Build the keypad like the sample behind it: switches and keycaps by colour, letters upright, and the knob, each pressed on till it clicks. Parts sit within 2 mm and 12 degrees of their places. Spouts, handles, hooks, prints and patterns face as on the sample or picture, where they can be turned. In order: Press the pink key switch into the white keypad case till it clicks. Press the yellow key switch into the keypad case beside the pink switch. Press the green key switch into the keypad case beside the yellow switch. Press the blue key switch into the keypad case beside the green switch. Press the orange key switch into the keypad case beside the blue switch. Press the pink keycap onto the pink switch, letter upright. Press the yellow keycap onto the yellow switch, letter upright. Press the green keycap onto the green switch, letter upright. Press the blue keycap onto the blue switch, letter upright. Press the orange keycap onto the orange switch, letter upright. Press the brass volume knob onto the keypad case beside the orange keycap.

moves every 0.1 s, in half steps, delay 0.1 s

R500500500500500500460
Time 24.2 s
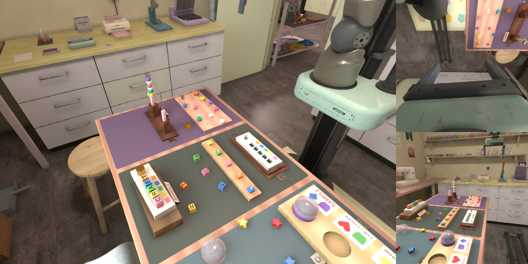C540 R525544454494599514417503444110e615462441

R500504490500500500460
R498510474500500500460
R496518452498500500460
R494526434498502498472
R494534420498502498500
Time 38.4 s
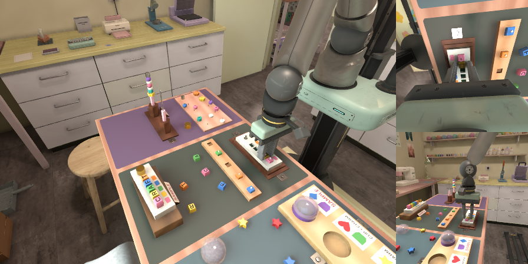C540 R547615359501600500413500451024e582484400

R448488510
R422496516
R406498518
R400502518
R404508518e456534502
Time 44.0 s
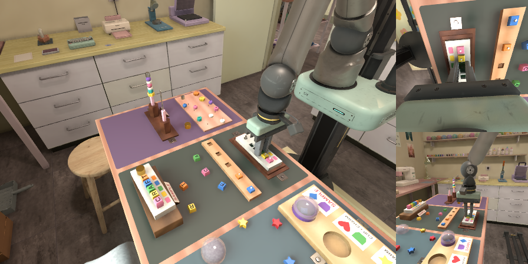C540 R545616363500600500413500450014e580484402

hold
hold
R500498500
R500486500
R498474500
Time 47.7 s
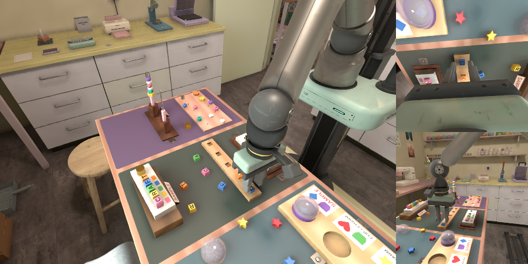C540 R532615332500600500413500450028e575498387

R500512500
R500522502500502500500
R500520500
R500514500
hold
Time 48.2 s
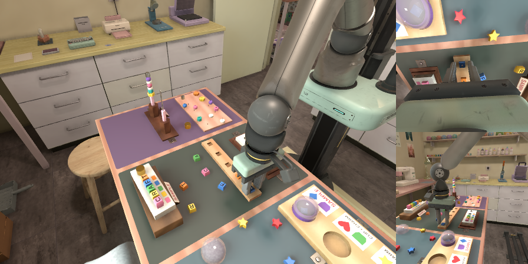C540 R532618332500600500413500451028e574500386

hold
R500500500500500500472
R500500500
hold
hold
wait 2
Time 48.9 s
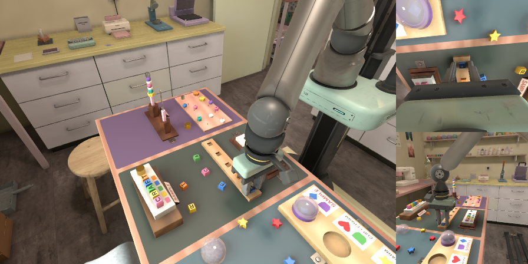C540 R532619332500600500413500451020e574500385

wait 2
R500498500
R500486500
R502474504
R508468528
R516468554
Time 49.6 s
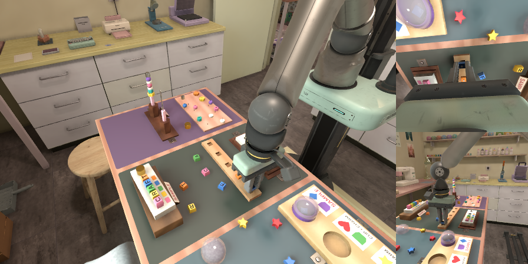C540 R533616332500600500413500451014e575498387

R522474580
R528482596
R530490604
R530496600
R524502578
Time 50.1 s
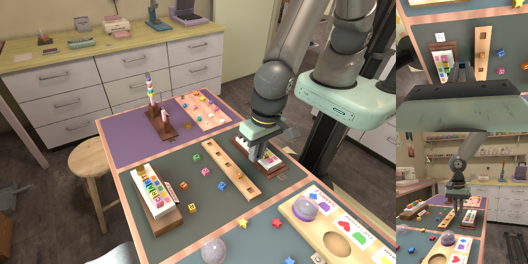C540 R539610355500600500413500451014e580485400

R516506552
R506508526
R500506508
R500504500
hold
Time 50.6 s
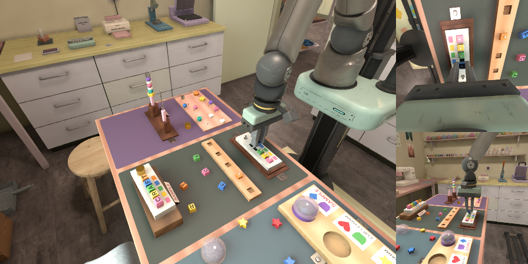C540 R543611367500600500413500451014e581481406

hold
hold
R500512500500498500500
R500522502
R500524500
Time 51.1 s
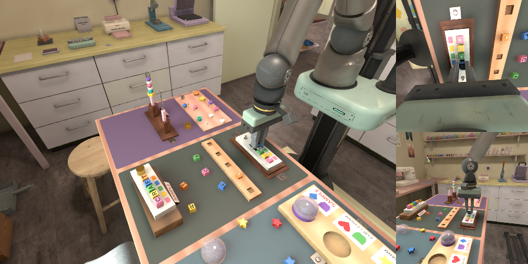C540 R543613367500600500413500450014e581481406

R500520500
R500520500
R500520500
R500520500
hold
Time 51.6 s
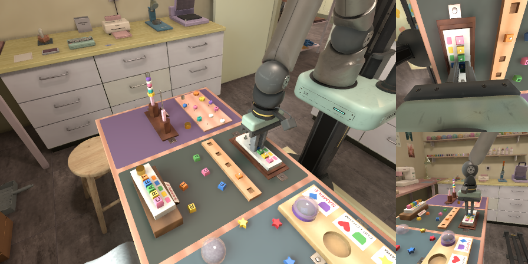C540 R543616367500600500413500450014e579483404

hold
R500510500
R500502500500500500510
R500500500
hold
hold
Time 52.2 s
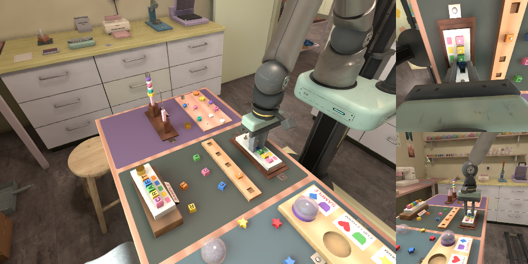C540 R543616367500600500413500450024e579483404

R500496500
R500484500
R498472498500500500503
R488476482
R474488462
R462496444
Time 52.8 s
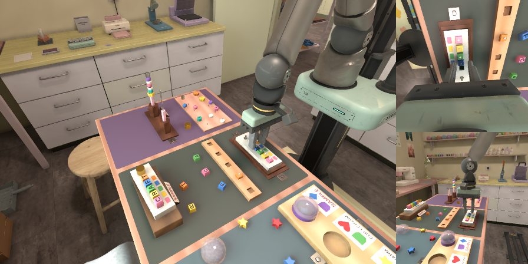C540 R541612364500600500413500450027e580483404

R454500434e480534462
R452504428
R454508430
R464512446
R476516464
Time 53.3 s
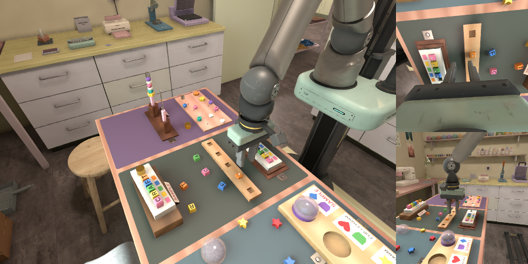C540 R530612348500600500413500450027e575491396

R488512482500502500500
R496506494
hold
R500502500
hold
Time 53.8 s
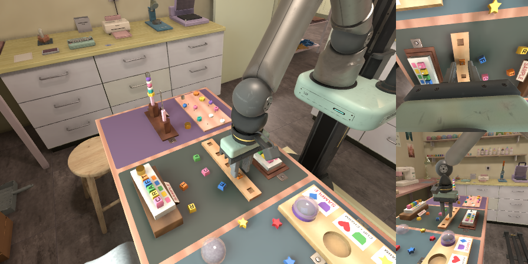C540 R526615343500600500413500451027e572496393

hold
R500510500
R500522500
R500522500
R500514500
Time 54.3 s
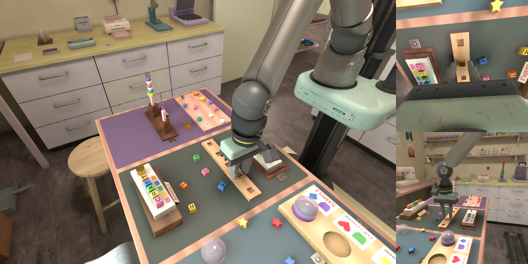C540 R526617343500600500413500451027e571497392

hold
hold
R500500500500500502472
hold
hold
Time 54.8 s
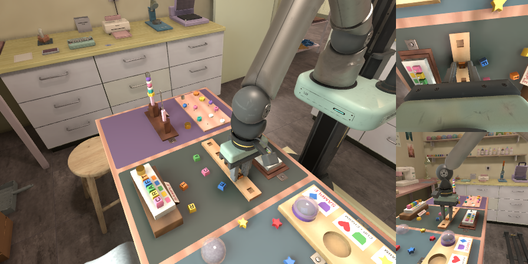C540 R526619343500600500413500451015e571498391

hold
R500498500
R500486500
R502474504
R510468522
R522468544
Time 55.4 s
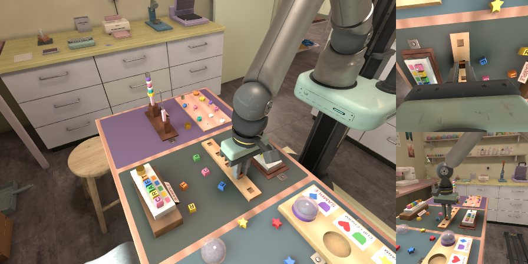C540 R526616343499600500413500451014e572496392

R532474566
R538482578500500498500
R542490584
R540498580
R532502562
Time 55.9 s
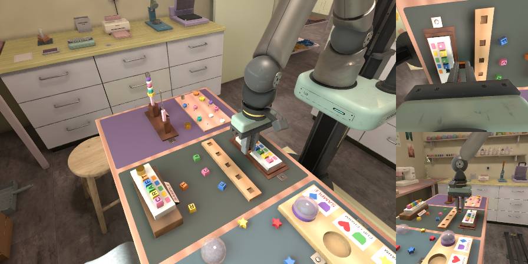C540 R536610364500600500413500451014e579482406

R520506542
R510508522
hold
R500504500
hold
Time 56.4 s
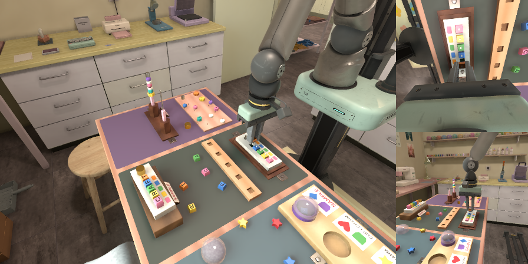C540 R540611372500600500413500451014e580481408

hold
hold
R500510498
R500520498
R500524500
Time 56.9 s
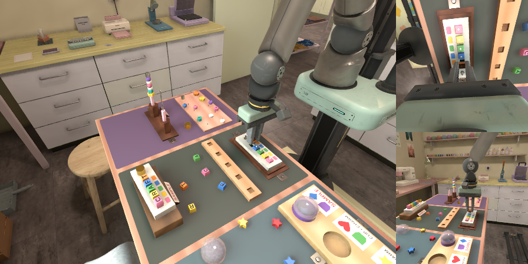C540 R540613371500600500413500451014e580481408

R500520500
R500520500
R500520500
R500520500
hold
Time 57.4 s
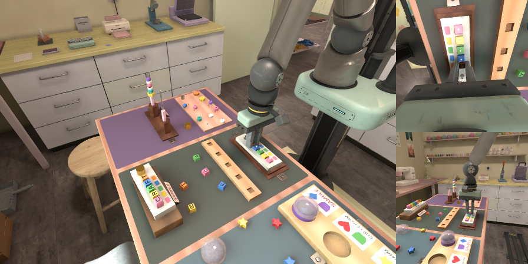C540 R540616371500600500413500451014e578483406

hold
R500510500
R500502500500500500510
R500500500
hold
hold
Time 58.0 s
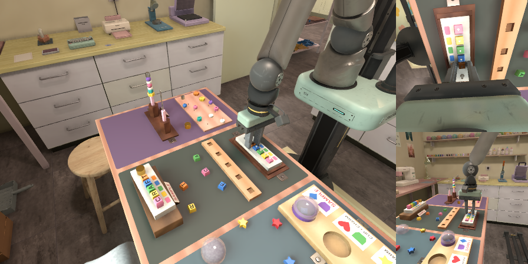C540 R540616371500600500413500451024e578483406

R500496500
R500484500
R496472498500498500506
R478478486
R458488474500498500500
R438496462e474528480
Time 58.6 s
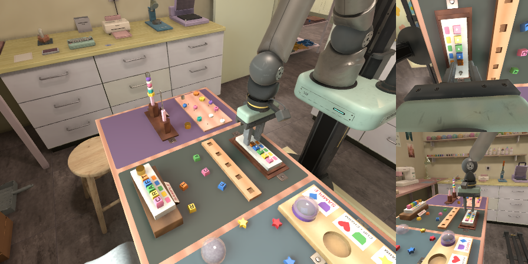C540 R537612369500600500413500450030e578483407

R424498452500498500500e464538474
R418502448500496500500e458546474
R416506450
R418510450498498502500
R422516450498496502500
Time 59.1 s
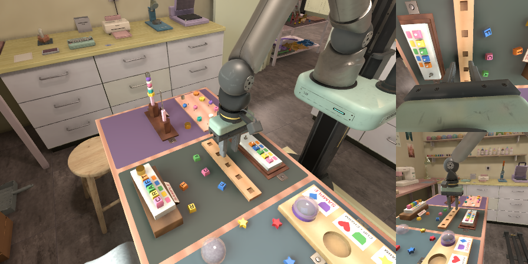C540 R515612356500600500414500448030e566496400

R438520462
R458524476500498500500
R480518488500496500500
R494510496500494502500
hold
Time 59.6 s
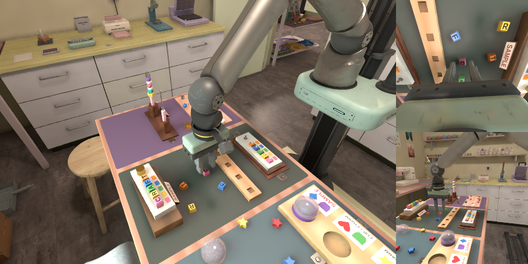C540 R503617349500600500416501446030e560506396

hold
hold
R500512502500498498500
R500524502
R500524500
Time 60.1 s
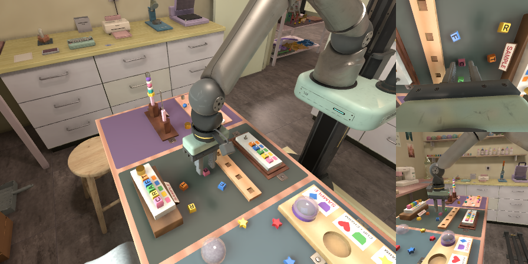C540 R503619349500600500417500443030e559508396

R500514500
R500506500
hold
R500500500500500500469
hold
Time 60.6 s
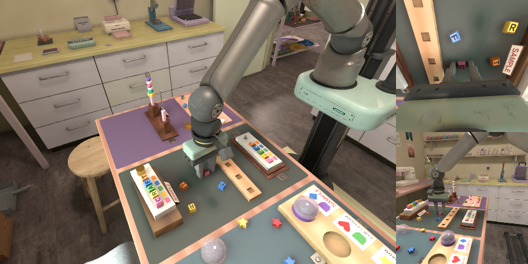C540 R503622349500600500417500443028e558509396

hold
hold
R500498500
R500486500500508500500
R504474500500514500500
R528462504
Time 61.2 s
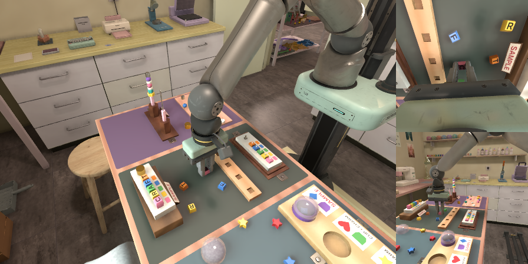C540 R504619349500600500415500448017e560507396

R554456508500502500500
R580458510
R596468510
R602478512
R604484512
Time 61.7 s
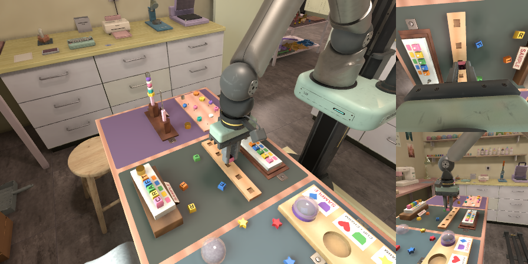C540 R523609351500600500414500449017e570493399

R604492514
R600498512
R576502510
R550506506
R526508502500504500500
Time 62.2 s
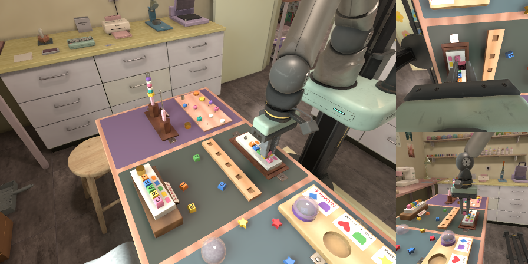C540 R548608354500600500414500449017e584482401

R508506500
R500502500500502500500
hold
hold
R500512500e500506490
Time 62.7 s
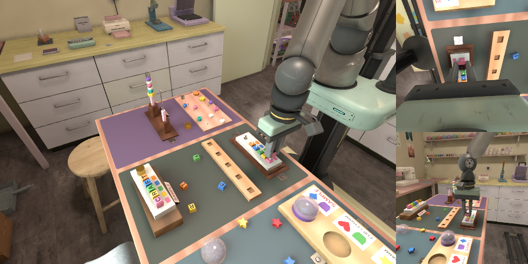C540 R550609355500600500413500451017e585481401

R500524500500502498500
R498524500
R498518500500500500500
R500518500
R502520500
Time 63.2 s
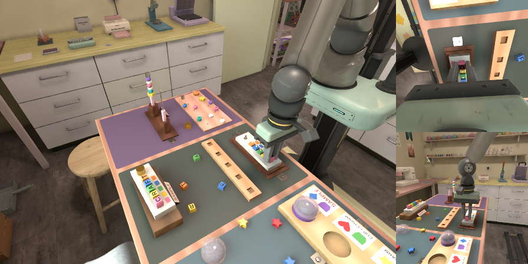C540 R549614355500600500413500451017e584484398

R500522500
hold
R500520500
hold
R500518500
R500510500
R500502500500500500510
R500500500
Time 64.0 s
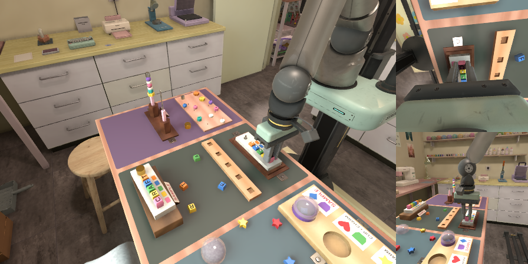C540 R550614355500600500413500451017e584484398

hold
hold
R500496500
R500484500
R498472500500498500503
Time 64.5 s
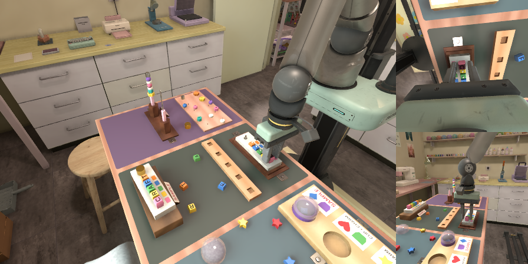C540 R550613355500600500413500451027e584484398

R490478494500486500500
R480490488500472500500
R468498480500464500500
R456498472500462500500
R446498468500462500500
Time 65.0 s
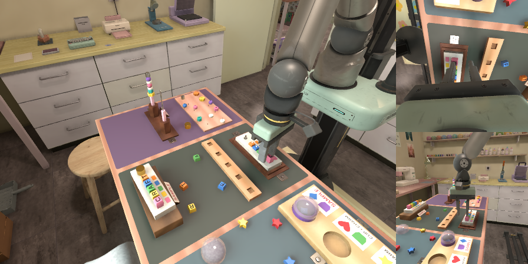C540 R544609351500600500425500433030e582484400

R440500464500462500500
R440500462500462500500
R440502462500462500500
R440502464498462500500
R438504464498464500500
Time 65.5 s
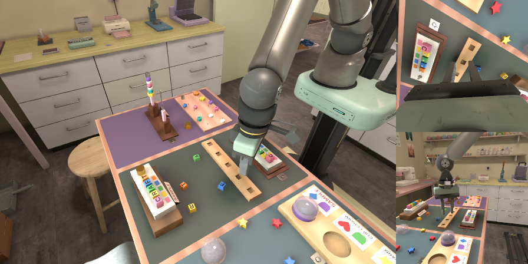C540 R528609341501600500455501411030e571493398

R438504462500464502500
R440506462500462502500
R440508462498462500500
R438510462498462500500
R438512464500462502500
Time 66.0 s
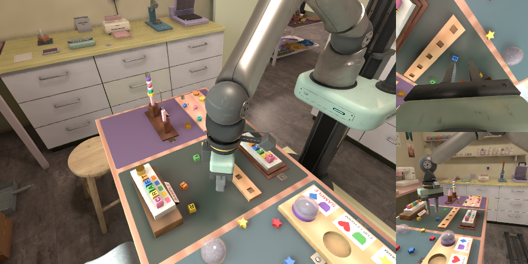C540 R510611331501600500489500401030e560508395

R442512464500462502500
R446514466500462500500
R454516470498464500500
R466520478498466502500
R478518486500470502500
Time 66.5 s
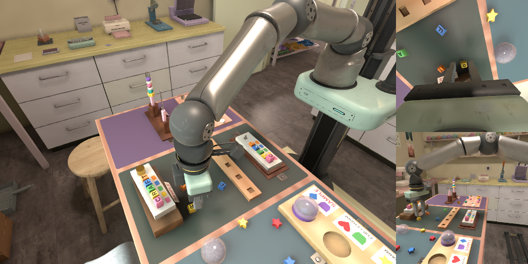C540 R496615322501600500525500403030e553529388

R488514492500480500500
R496508498500490500500
hold
hold
hold
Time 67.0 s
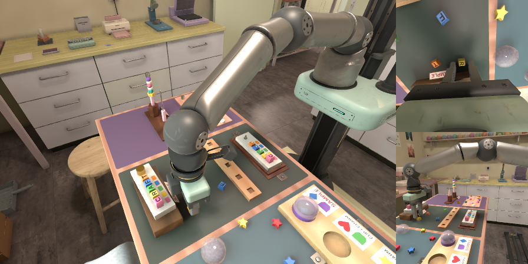C540 R494617320500600500538500408030e553537385

R500512500
R500524502
R500524502
R500514500
hold
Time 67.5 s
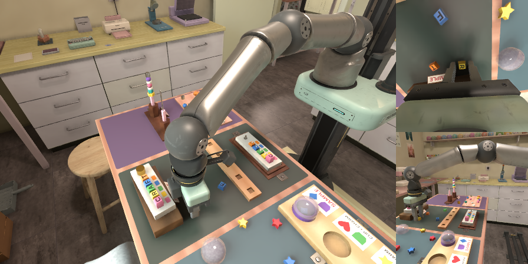C540 R494621321500600500538500407030e552538385

R498502500
R498500500498502500470
R500500500
R500500500500500500500
R500500500
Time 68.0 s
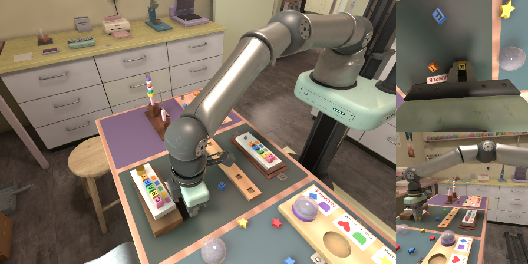C540 R494622321500600500537499407017e552539385

R500498500
R500486500500508500500
R502474502500516500500
R510470506500524500500
R518472514500530500500
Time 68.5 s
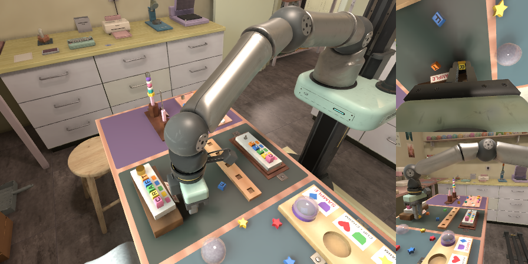C540 R494618321500600500529500404017e552537386

R530474522500532500500
R544478530500536500500
R554480538500536500500
R556482542500536498500
R558484542500536498500e534426520
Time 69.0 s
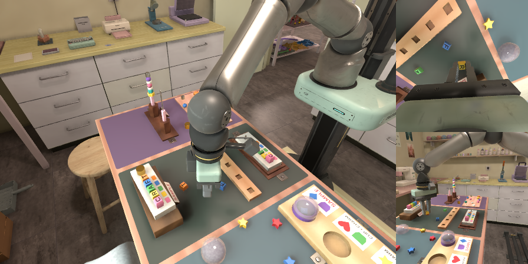C540 R505612329499600499497499400017e556517392

R558488542502536498500
R560490542502534500500
R558492542500534500500
R558492542500536498500
R558494542502536498500
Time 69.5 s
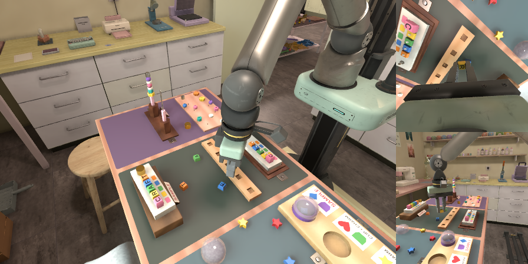C540 R523609342500600499459499409017e568496399

R558496542502536500500
R560498540500536500500
R558500542500536498500
R556500540500534498500
R552500536500534500500
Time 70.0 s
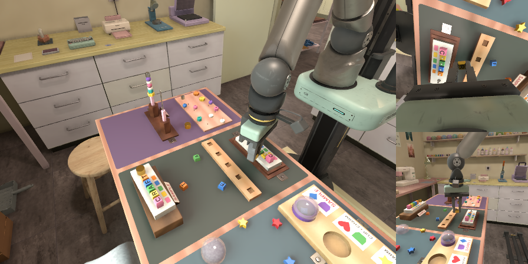C540 R538608352500600499433500426017e576486402

R544502532500534500500
R532504524502532500500
R520504514502528498500
R510506506500520498500
R502506502500510500500
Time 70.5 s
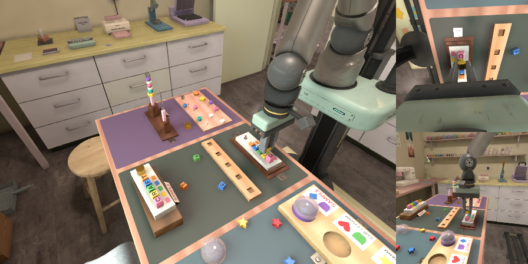C540 R547609359500600500413500450017e584481403

R500504500500504500500
hold
hold
hold
R500512502
R500522502
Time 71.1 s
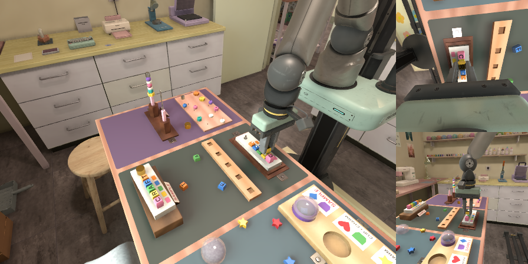C540 R547610359500600500413500451017e584481403

R500524500
R502520500
R500520500
R500520500
R500520500
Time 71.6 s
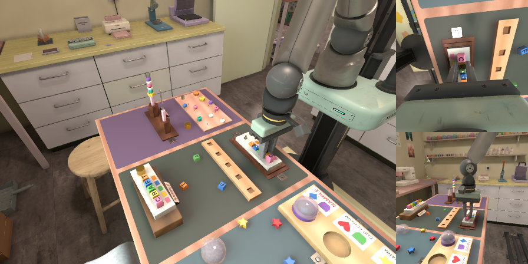C540 R547614359500600499413500451017e582483401

R500520500502500500500
hold
hold
R500510500
R500502500500500500510
